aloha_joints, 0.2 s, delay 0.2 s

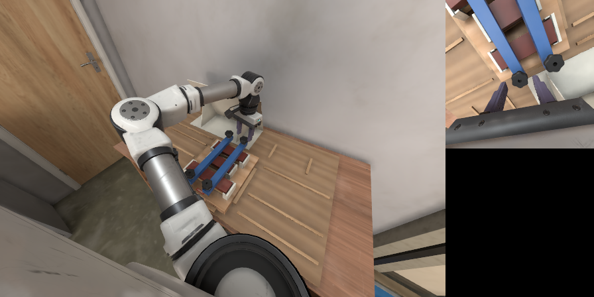R joints -61 109 91 98 71 87 -6, 748 94 160, 0 0 -100, 50 87 0, 53. Torso joints 618. Base. Camera 246 25 591, 66 22 -72, 32 -95 0
[-1.057, 1.897, 1.589, 1.702, 1.246, 1.514, -0.109, 0.48, 0.618, 0.000, 0.000, 0.000]

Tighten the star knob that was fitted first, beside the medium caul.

[-1.052, 1.849, 1.615, 1.721, 1.298, 1.489, -0.232, 0.48, 0.618, 0.000, 0.000, 0.000]
